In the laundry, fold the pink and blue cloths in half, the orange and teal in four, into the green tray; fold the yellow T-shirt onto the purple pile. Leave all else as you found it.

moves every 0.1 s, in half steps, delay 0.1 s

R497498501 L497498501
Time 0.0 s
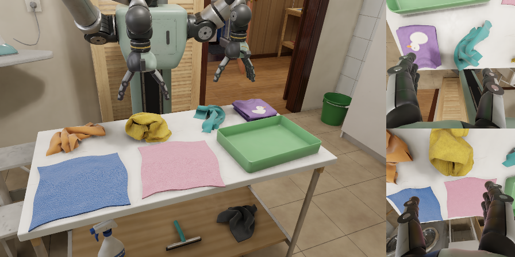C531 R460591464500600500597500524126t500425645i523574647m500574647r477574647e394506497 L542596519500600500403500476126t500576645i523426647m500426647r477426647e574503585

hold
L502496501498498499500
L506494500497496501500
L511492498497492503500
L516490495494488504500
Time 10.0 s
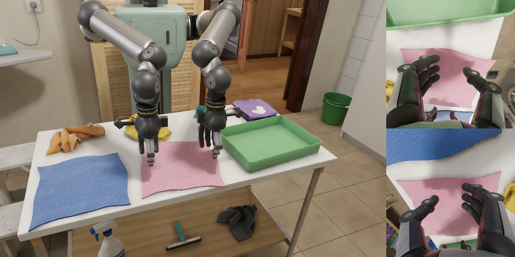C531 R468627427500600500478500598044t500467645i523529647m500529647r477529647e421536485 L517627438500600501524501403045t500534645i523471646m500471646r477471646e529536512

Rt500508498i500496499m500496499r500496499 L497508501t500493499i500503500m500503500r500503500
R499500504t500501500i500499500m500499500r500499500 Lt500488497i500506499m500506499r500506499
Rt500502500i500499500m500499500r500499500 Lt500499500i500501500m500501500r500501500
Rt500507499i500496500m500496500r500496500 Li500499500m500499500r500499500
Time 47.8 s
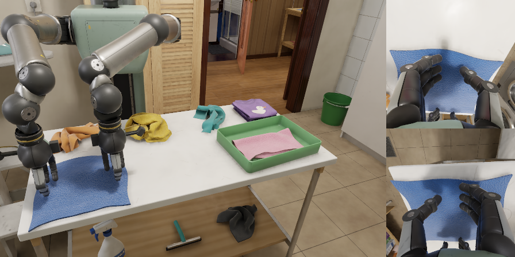C531 R400631397500600500462500593035t500473645i523525647m500525647r477525646e372545467 L445633415500600500538500407035t500527645i523475647m500474646r477475647e468544487

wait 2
R498498506
L502500507
R498498506
L501498504
hold
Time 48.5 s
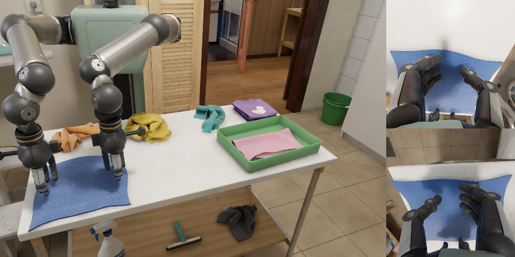C531 R400631397500600500462500593035t500473645i523525647m500525647r477525646e372544467 L445633415500600500538500407035t500527645i523475647m500474646r477475647e469544487

R499500504
R499502504 L501502504
R500506506 L501506504
R500510506 L501508504
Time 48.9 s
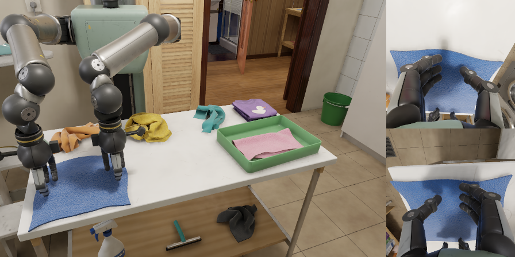C531 R400632397500600500462500593035t500473645i523525647m500525647r477525646e372545467 L445633415500600500538500407035t500527645i523475647m500474646r477475647e468544487

R499512504 L501508504
R499512504 L501508504
R501508504 L503508505
R499506504 L503506505
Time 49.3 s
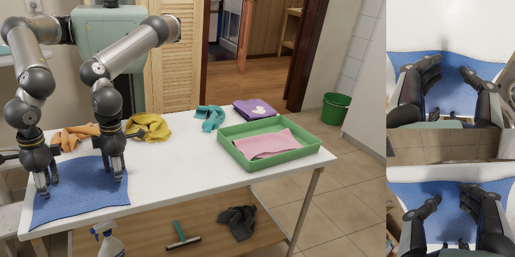C531 R400635397500600500462500593035t500473645i523525647m500525647r477525646e371546466 L445635415500600500538500407035t500527645i523475647m500474646r477475647e469546486

hold
R498502506
hold
Rt500501500
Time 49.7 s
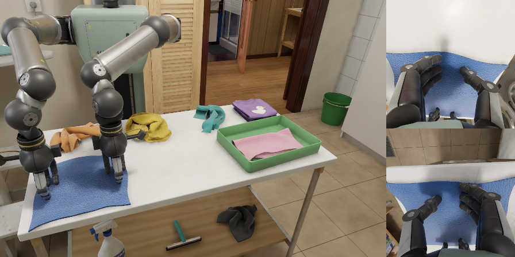C531 R400635397500600500462500593035t500473645i523525647m500525646r477525646e371547466 L445636415500600500538500407035t500527645i523475647m500474646r477475647e469546486

hold
hold
L501500502
Rr500500501
L501502504
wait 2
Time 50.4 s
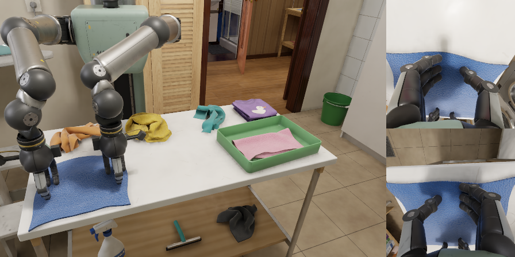C531 R400635397500600500462500593034t500473645i523525647m500525646r477525647e371546466 L445637415500600500538500407035t500527645i523475647m500474646r477475647e469546486

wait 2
L501502504
Rr500501500 Lm500501501
Rm500500501 Lt500499500
hold
Rr500501500
hold
Rt500502500m500499500r500500499 Lm500502500
Ri500500501r500499500 Lt500499500i500501501m500501500r500501500
R499504504t500502500i500499500m500498500 Lt500498500i500501500m500503499r500502500
Rt500503499i500498500m500497499r500499500 L501504502t500497499
Rt500509498i500495499m500494499r500496499 Lt500491498i500504499m500506499r500504499
Rt500513496i500493498m500492498r500494498 Lt500487496i500507498m500507498r500507498
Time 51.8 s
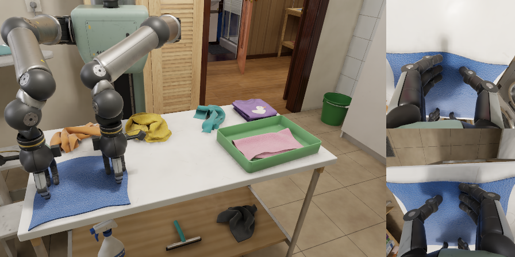C531 R400635397500600500462500593031t500475645i523524647m500524647r477524646e372547466 L445637415500600500538500407031t500526645i523476647m500477646r477476647e469547486

Rt500510497
Rt500509497i500495499m500493498r500494499 Lt500489497i500506499m500507499r500506499
Rt500504499m500495499r500496500 L501500504t500495499m500504500
Rt500505499i500496500m500495499r500496500 Lt500496499i500503500m500504500r500504500
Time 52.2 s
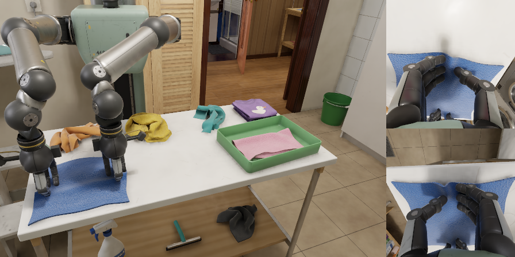C531 R400636397500600500462500593015t500485642i523518645m500518645r477519645e372547466 L445637415500600500538500407013t500514642i523482645m500483645r477482645e468547486

Lt500498500
Rt500505499i500496500m500495500r500496500 Lt500500501
hold
Rt500505498i500496499m500495499r500495499 Lt500499500i500502500m500502500r500502500
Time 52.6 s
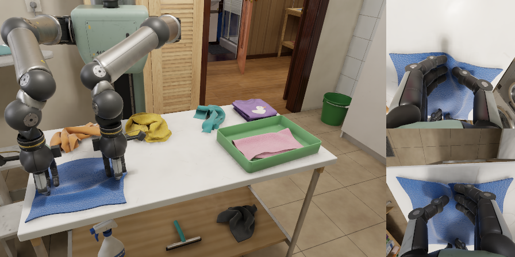C531 R400635397500600500462500593008t500488641i523515645m500514645r477516645e371547466 L445637415500600500538500407007t500511641i523485645m500487645r477485645e469547486

Rt500506498i500496499m500495499r500495499 Lt500496499i500504500m500503500r500503500
Rt500507497i500496499m500494498r500494498 Lt500493498i500505500m500505499r500505499
Rt500509497i500496499m500492498r500494498 Lt500489496i500507499m500507498r500507498
R499502504t500511496i500495499m500490497r500493498 Lt500487494i500508497m500508497r500508497
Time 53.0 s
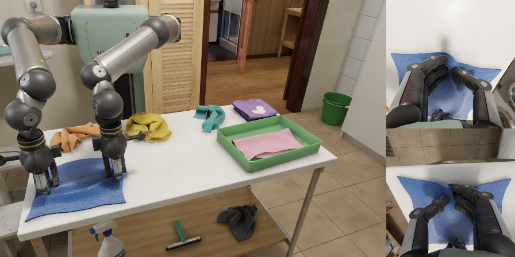C531 R400635397500600500462500593006t500490641i523511644m500514646r477513645e371547466 L445637415500600500538500407004t500510641i523487645m500488645r477487645e469547486

Rt500515493i500494498m500488496r500492497 Lt500488495i500507498m500509498r500507498
Rt500512494i500494498r500493498 Lt500490496m500508498r500505499
Rt500511495m500488496r500494498 Lt500488494i500504499m500510497
Rt500509496r500496499 Li500504499r500506498
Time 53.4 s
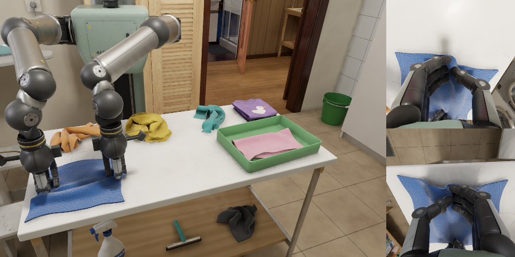C531 R400635397500600500462500592000t500496639i523506643m500512645r477507643e371547466 L445637415500600500538500407002t500508642i523493644m500488646r477492644e469547486

Rt500512494i500495499m500486496r500495499 Lt500485492i500506498m500512496r500507497
Rt500514492i500494498m500485494r500494498 Lt500481490i500507498m500514495r500509497
Rt500515492i500493498m500484494r500493498 Lt500481489i500507497m500515494r500509496
Lt500481489i500507497
Rt500514492m500483494r500494498 Lt500480489m500516494r500509496
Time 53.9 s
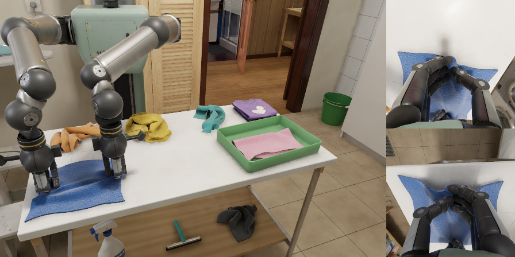C531 R400635397500600500462500592000t500498639i523503643m500512646r477504643e371547466 L445637415500600500538500407001t500507642i523496643m500488646r477493644e469547486

Rt500514492i500495498
Ri500495498m500482493r500495498
Rr500495498
Ri500495498 Lt500480488i500505498r500510496
Rt500513493r500495498
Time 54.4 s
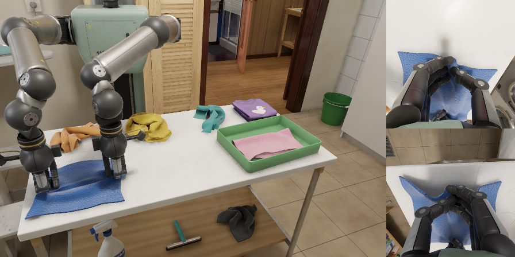C531 R400635397500600500462500592000t500501639i523500642m500512647r477502643e371547466 L445637415500600500538499407001t500507642i523497643m500488646r477493644e468547486

hold
R498500501 L501498504m500517494
R497494503t500513492i500496498m500481492r500494497 L501492504
R497484503m500480492 L503482505
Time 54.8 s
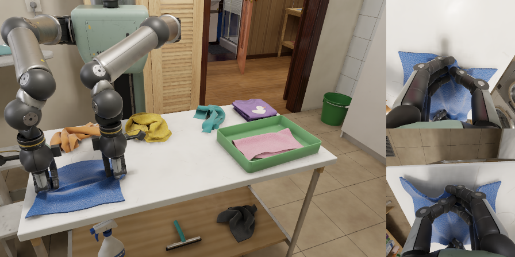C531 R400635397500600500462500592000t500502639i523499642m500512647r477501643e372547466 L445636415500600500538500407001t500507642i523499642m500488646r477494645e468547486

R497472503 L503472505
R499466504t500513492i500496499r500496499 L501466504t500480488i500503499m500518493
R498464506i500497499 L500464506
R498462506498502499500t500514491i500497499m500479491 L502460507r500510496
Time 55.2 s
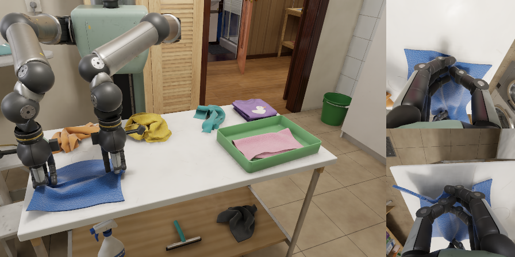C531 R400629397500600500462500593000t500502639i523497642m500512648r477496641e372544467 L445631415500600500538499407001t500506642i523500642m500488647r477494645e469544487

R498460508i500497498r500498500 L502458507498502499500
R499454510498502499500t500514491m500478491 L504456509i500503498
R503450513496504499500i500497499 L507452512498502499500m500519492
R502448517496504499500 L509448515496504499500t500481489m500520492r500510495
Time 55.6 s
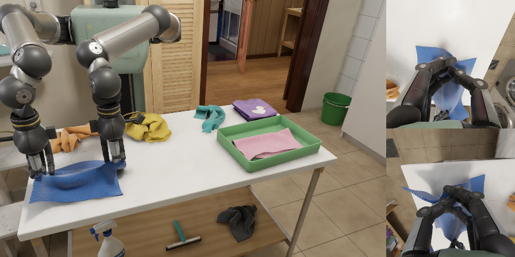C531 R400620398501600498463502593000t500503640i523496641m500512648r477494641e370538468 L446622416501600499537498407000t500504641i523502641m500487648r477495645e470538488

R501448521498504499500t500515490i500497499 L508446517496504499500t500483490i500501500
R503446521498504499500m500477491r500499500 L510446515498502499500
R505448522496504499500 L510448515498504499500i500502500m500518492r500509496
R505452522496504499500i500498499m500477490 L510452515498506499500m500518492
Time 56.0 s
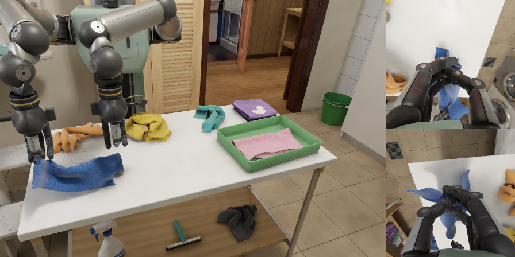C531 R401608401501600496466504594000t500503640i523494641m500512649r477494641e365530470 L447610418501600496534496406000t500497638i523503641m500490647r477503641e474529491

R506452524498506499500t500516489r500499499e496470514 L512452516496506499500r500502500
R510454525498508499500i500498499e500466516 L512456516496506499500t500488493i500501500e510466517
R515456529498508499500m500477490e496468515 L519456515498508499500i500501500m500520491r500501500e508462523
R515460531498508499500e496474514 L521458516498508499500i500501500e511468520
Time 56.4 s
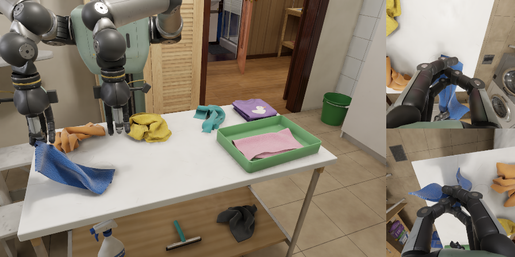C531 R402600405502600494470506595000t500503640i523493641m500512649r477493640e361521474 L450601420502600494530493405000t500496638i523505640m500489648r477505640e478521495

R511472521498506499500 L515472512498506499500i500501500m500521491r500501500
Lt500490495i500500501m500520492r500500501
Lt500496497i500497502m500516494r500497502
R499500502 L499500502t500502500i500494503m500513495r500494503
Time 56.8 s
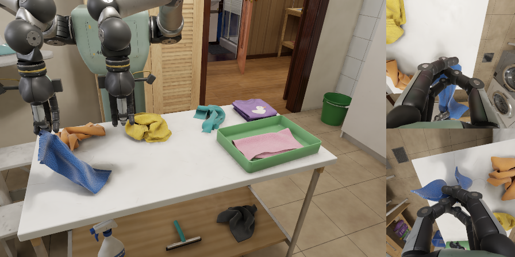C531 R404594409502600492474508596000t500503640i523493640m500512649r477492640e359517476 L453595423502600492526492404000t500496638i523506641m500488648r477506641e481516498

Rt500513491i500499500 Lt500507503i500492504m500510497r500492504
Rm500476489 L501496504t500509504i500492504m500507498r500492504
Rr500499500 Lt500508503
Rt500502499i500506503m500484493r500505503 Lm500505498
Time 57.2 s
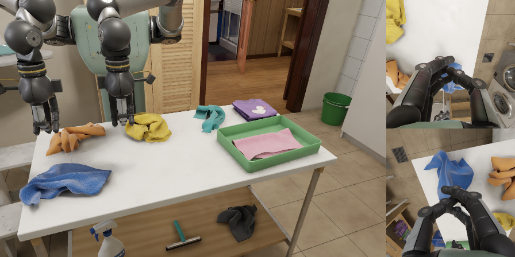C531 R404594409502600492474508596000t500505639i523492640m500512649r477492640e359517476 L453595422502600493526492404000t500502641i523497645m500490649r477498645e481516498

Rt500498502i500508505m500487495r500508505 Li500499500
Rt500495503i500509505m500488496r500509505
Rt500494503i500506503m500490496
Rt500492503i500505502m500493497r500505502
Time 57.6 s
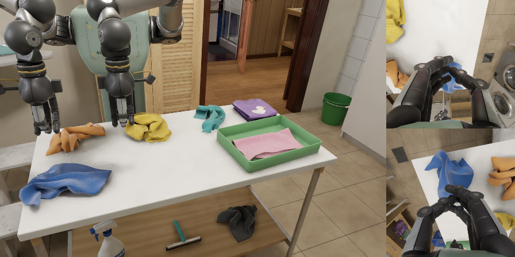C531 R404594409502600493474508596000t500502641i523499645m500511650r477500645e359517476 L453595422502600493526492404000t500506642i523496646m500492648r477496646e481516498

Rt500495502i500502501m500493497r500502501
R499498502t500495502
Lt500500501
Rt500497501
Lm500504499
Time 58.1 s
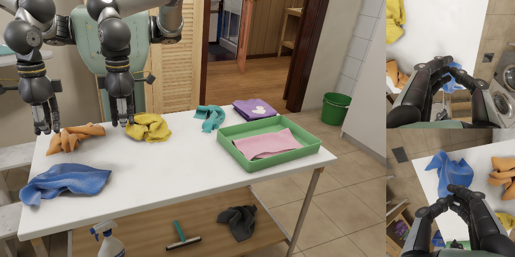C531 R404594409502600493474508596000t500497642i523502646m500510649r477503646e360517476 L453595422502600493526492404000t500506643i523496646m500492648r477496646e481516498

hold
R497504505500498500500m500495498 L497502505500502500500m500503499
R494510509500492500500 L490506506500504500500t500502501i500498501m500501499r500498501
R486516513502488501500t500497501i500501500m500497498r500501500 L482512506502508501500t500507501i500494501m500495499r500493501
R481524516502484501500t500496501i500502500m500498498r500502500 L476518506502512501500t500504501i500497501m500499499r500496501
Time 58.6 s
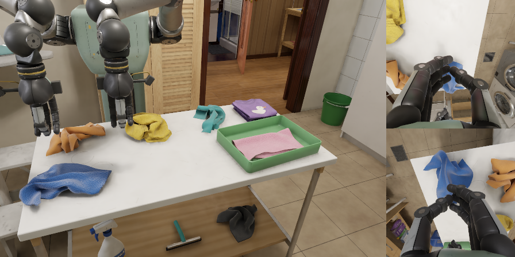C531 R403596410502600493470507595000t500496642i523502646m500509649r477503646e358517476 L451596423502600493524493403000t500507643i523495646m500492648r477495646e481516498

R481528516502480501500t500491502i500507501m500502499r500506501 L473522507502512501500t500506501i500495500m500496499r500495500
R483528516503480503500t500493502i500504501m500500499r500504501 L473522507502512501500t500502501i500498500m500499500r500498500
R483528516503482503500t500493501i500506500m500503499r500506500 L476524506502512501500t500505501i500495500m500495500r500495500
R484526514502482501500t500497501i500503500m500501500r500503500 L480524505502512501500t500502500i500498500m500499500r500498500
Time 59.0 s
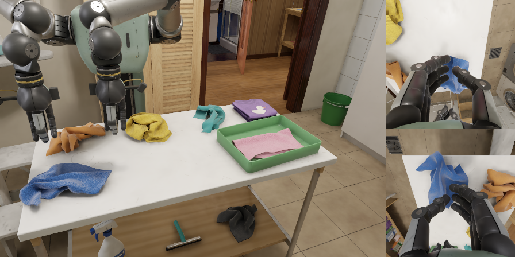C531 R399602413501600495457505590002t500489644i523507647m500510648r477507647e353518475 L445602424501600495514495401006t500512644i523490646m500489647r477490647e478518496

R484526512502480501500t500496500i500505500m500504500r500505500 L480526507504514501500t500504501i500495500m500496500r500495500
R486526513504480501500t500498500i500503500m500502500r500502500 L480526507504512501500t500501500i500499500m500500499r500499500
R488526513504480501500t500496500i500505500m500505499r500505500 L482528506502512501500t500504500i500496500m500496499r500496500
R489526511502480501500t500499500i500502500m500501499r500502500 L482528504502512501500t500501500i500499500m500499500r500499500
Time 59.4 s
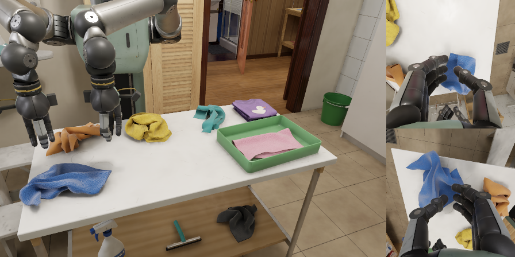C531 R396607415501600497445503584009t500486644i523511647m500512647r477511646e349520475 L441607424500600497506497400011t500515645i523486646m500486647r477486647e475521495

R491526510501482502500t500496500i500504500m500504500r500505500 L484528504502512501500t500504500i500496500m500496500r500496500
R491526510503482503500t500499500i500502500m500501500r500502500 L486528505502512501500t500501500i500499500m500499500r500499500
R494526509502482501500t500496500i500505500m500504500r500505500 L489530503502512501500t500504500i500496500m500496500r500496500
R494526509502484501500t500499500i500502500m500501500r500501500 L489530503502510501500t500501500i500499500m500499500r500499500
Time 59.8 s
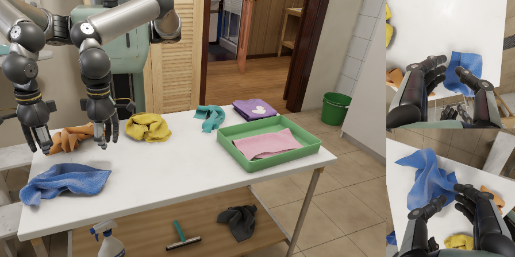C531 R393615417500600500432500574014t500483644i523515647m500515647r477515646e347522474 L437614425500600500495500400017t500518645i523484647m500484646r477484647e472525493

R494526509500486500500t500496500i500504500m500504500r500504500 L489532503500508500500t500504500i500496500m500496500r500496500
R496524507500486500500t500498500i500501500m500501500r500501500 L491532502498508499500t500501500i500499500m500499500r500499500
R494524509500486500500t500495500i500504500m500504500r500504500e494522490 L493534502500508500500t500504500i500496500m500496500r500496500
R496524507500488500500t500499500i500501500m500501500r500501500e492526490 L493536504500508500500t500501500i500499500m500499500r500499500
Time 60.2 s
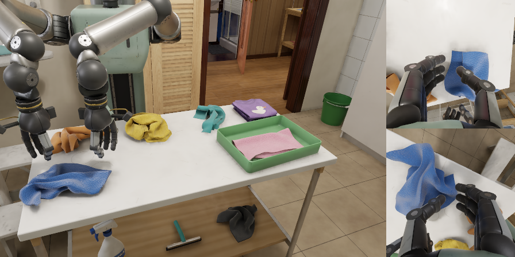C531 R392621418500600500424500566020t500480645i523518647m500518647r477518646e346524473 L434622425500600500489500401022t500521645i523481647m500481646r477481647e470529491

R497526505500488500500t500496500i500504500m500504500r500504500e494524490 L491538504500508500500t500504500i500496500m500496500r500496500
R498524506500488500500t500499500i500501500m500501500r500501500e498522491 L493538502500506500500t500501500i500499500m500499500r500499500
R498520506500490500500t500496500i500504500m500504500r500504500e500518494 L498532501498506499500t500504500i500496500m500496500r500496500
R499514504500492500500t500493500i500507500m500507500r500507500e502514494 L499522502t500507500i500494500m500494500r500494500
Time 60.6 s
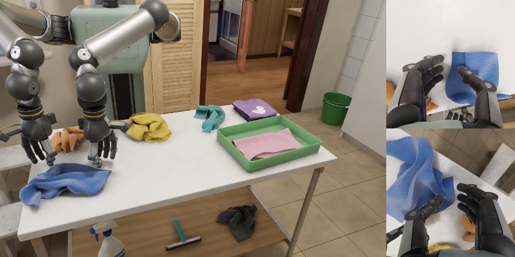C531 R391627419500600501419500558026t500477645i523521647m500521647r477521646e344529471 L433631425500600501483501401028t500523645i523478647m500478647r477478647e468534489

Rt500490500i500510500m500510500r500510500 L501512504499502502500t500510500i500491500m500491500r500491500
R501500502500498500500 Lt500509500i500491500m500491500r500491500
Ri500504500
L501498502
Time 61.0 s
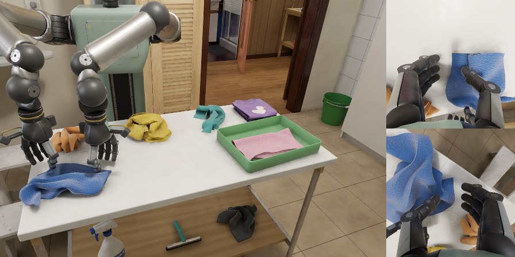C531 R391628419500600501417500556044t500469645i523530647m500530647r477530647e343530471 L432633425500600500481500402045t500532645i523469647m500469647r477469647e469536489

Lt500502500
hold
L501498502
L502498501
R502498501
hold
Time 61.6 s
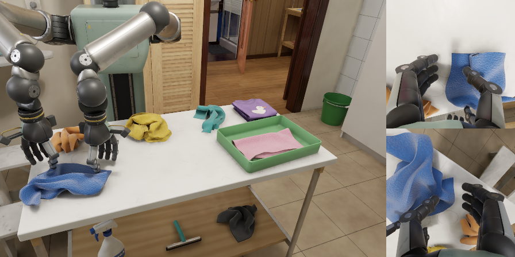C531 R391628419500600501417500556046t500467645i523531647m500531647r477531647e343530471 L432633425500600500482500402050t500534645i523467647m500467647r477467647e469536489

R501498502
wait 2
R501502502 L503502503
R501506502 L503506503
R501510502 L503510503
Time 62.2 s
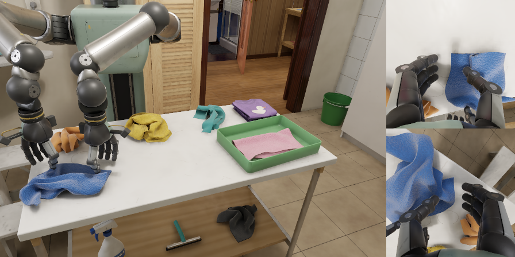C531 R391628419500600501417500556046t500467645i523531647m500531647r477531647e343530470 L432633424500600500482500402050t500534645i523467647m500467647r477467647e469536489

R502512501 L503510503
R502512501 L502506501e493522494
R502508501 L501502496e487522494
R501508502 L499500489e476520496
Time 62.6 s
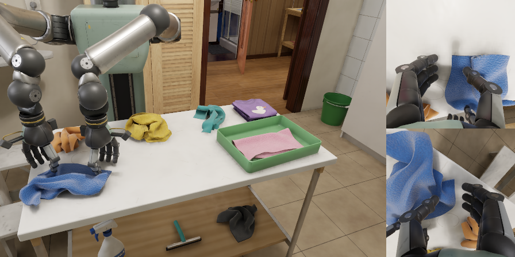C531 R391631419500600501417500556046t500467645i523531647m500531647r477531647e344532470 L433636424500600500482500402050t500534645i523467647m500467647r477467647e469538488

R501508502 L498498485e470522496
R501508502 L497498487e470524496
R501508502e502518494 L500498485
R503508503e500522494 L500502492
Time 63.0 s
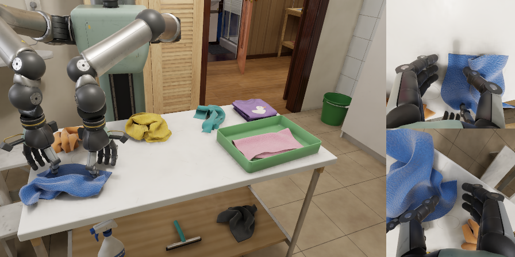C531 R391633418500600501417500556046t500468644i523531647m500531647r477531647e344533469 L432636421500600500482500402050t500534645i523467647m500467647r477467647e465542487

R503508503e502518494 L499504498
R501506502e505512495 L500506500
R501504502 L501506502
L501504502
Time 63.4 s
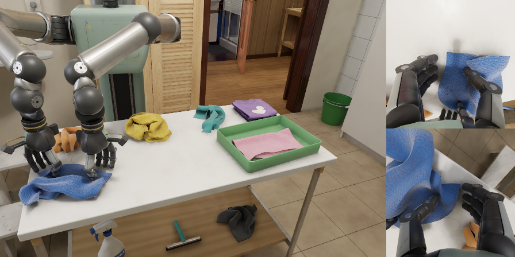C531 R391635418500600501417500556046t500468645i523531647m500531647r477531647e343536468 L431637419500600500482500402050t500534645i523467647m500467647r477467647e462544487

hold
Lt500501500
Rt500499501
Rt500500501i500499500m500499500 Lt500501500i500501500m500501500r500501500
Rt500503500i500498500m500498500r500498500 Lt500501500
Rt500507499i500496499m500496499r500496499
Rt500506499
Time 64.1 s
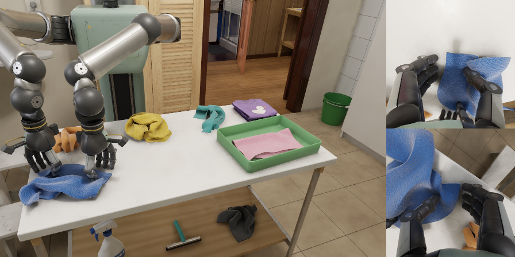C531 R392635418501600500417500556044t500468645i523530647m500530647r477530647e343536468 L431637419500600500482500402049t500534645i523468647m500467647r477468647e462544487

Rt500507498i500496499m500496499r500496499 Lt500498501i500502500m500502500r500502500
Rt500506499i500496500m500496500r500496500 L503500505t500497500
Rt500503500i500497500m500498500r500498500 Lt500500501i500501500m500501500r500501500
Ri500499500 Lt500499500
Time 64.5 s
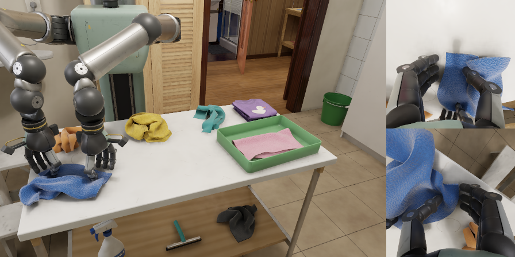C531 R391635418500600500417500556034t500474643i523526646m500526646r477526646e343537468 L431637419500600500481500402047t500533645i523469647m500469647r477469647e462544487

Ri500499500m500499500r500499500 Li500501500m500501500r500501500
Rt500500501r500500501
Rt500498501i500501501m500500501 Lt500495499i500503499m500503499r500503499
Rt500497501i500502501m500502501r500501501 Lt500498500i500502500m500502500r500502500
Rr500501500 Lt500497500r500502500
Rt500496501 Lt500500501i500499500m500499500r500501500
Rt500498501i500499500m500499500r500499500 Lt500498500i500501500m500501500r500501500
Rm500499500r500499500 Lt500494499i500503500m500503500r500503500
Rt500501500i500498500m500498500 Lt500498500i500502500m500502500r500502500
Rt500505499i500496499m500496499r500497499 Lt500497500
Rt500506499 Lt500500501
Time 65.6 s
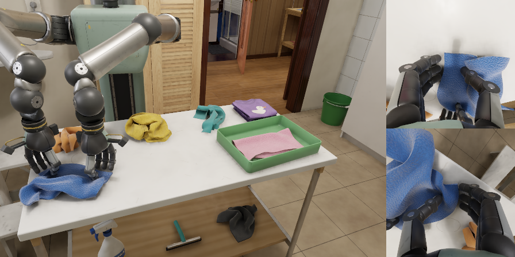C531 R391635418500600500417500556033t500475644i523524647m500525647r477525647e343536468 L431637419500600500481500402039t500529645i523473646m500473646r477474647e462544487

Rt500509498i500495499m500495499r500495499 Lt500497500i500503500m500503500r500502500
Rt500509498i500495499m500495499r500495499 Lt500496499i500502500m500502500
Lt500499500i500500501m500500501r500501500
Rt500503500m500498500 Lt500499500i500500501m500499500
